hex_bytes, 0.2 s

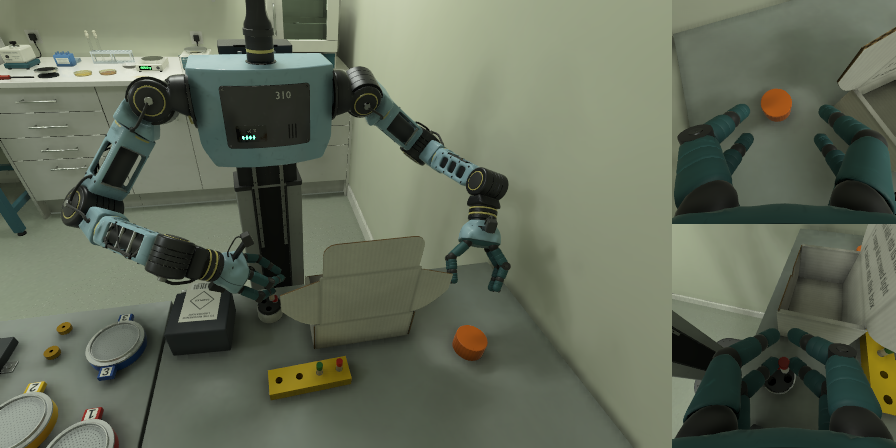R -118 552 518, 71 61 35, 44 0 -90, 7, tips 19 -12 131, 19 11 131, -19 12 131, -19 -12 132. L 320 539 517, -16 70 -69, -97 1 24, 71, tips 19 44 131, 19 -44 131, -19 -44 131, -19 44 131. Base. Camera 1469, 2 60 80, 100 -4 0

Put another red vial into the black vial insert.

7B082B7F4800800800EFD8008008008008008008007E88038008008008008008008008008005CC800800800800800800800800800800800800800800800
